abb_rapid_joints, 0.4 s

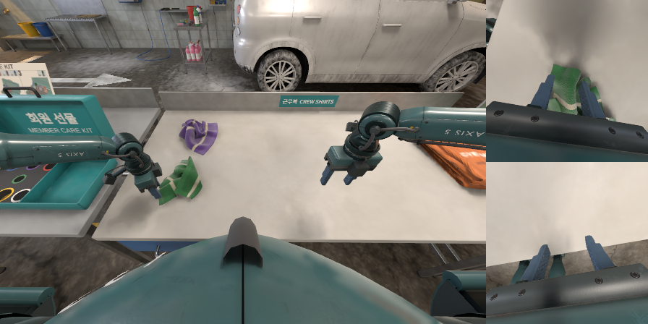R joints 109 61 -122 116 -89 72 -128, 402 -274 986, 1 0 -100, 2 -100 0, 60. L joints 93 55 -124 99 -93 59 -22, 440 308 877, 0 0 -100, 91 41 0, 43. Torso joints 466. Base. Head 0 48. Camera 108 0 1392, 67 0 -74, 0 -100 0
T_ROB_R: MoveAbsJ [108.7,60.6,-121.9,116.3,-88.9,71.7,-128.0], vmax, fine, tool0;
T_ROB_R: g_MoveTo 60.3;
T_ROB_L: MoveAbsJ [93.1,55.0,-123.6,98.9,-93.4,59.0,-21.7], vmax, fine, tool0;
T_ROB_L: g_MoveTo 42.6;
Set_torso [466.2];
Set_base [0.0,0.0,0.0];
Set_head [0.0,47.9];

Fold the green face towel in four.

T_ROB_L: MoveAbsJ [91.9,54.8,-123.9,98.9,-94.4,57.9,-20.9], vmax, fine, tool0;
T_ROB_L: g_MoveTo 35.7;
Set_head [-0.2,47.9];
